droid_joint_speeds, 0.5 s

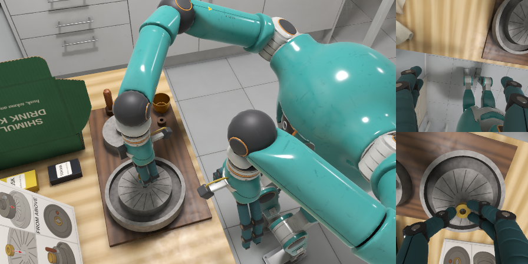R joints 143 43 -102 75 -61 82 137, 575 -35 125, -1 1 -100, -16 99 1, 17, tips 0 -18 145, 12 16 147, -12 16 146. L joints 147 76 -84 108 -60 100 -25, 448 181 236, 0 0 -100, 0 -100 0, 126, tips 0 75 145, 12 -74 147, -12 -74 147. Torso joints 330. Base. Camera 667 445 877, -28 -57 -77, -91 40 4

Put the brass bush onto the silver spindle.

[-0.03, 0.01, -0.01, 0.05, -0.04, -0.07, 0.03, 0.98, 0.000, 0.000, 0.000, 0.000, 0.000, 0.000, 0.000, 0.000, 0.000, 0.00, 0.00, 0.00, 0.00, 0.00, 0.00, 0.00, 0.00, 0.000, 0.000, 0.000, 0.000, 0.000, 0.000, 0.000, 0.000, 0.000, 0.000, 0.000, 0.000, 0.000]
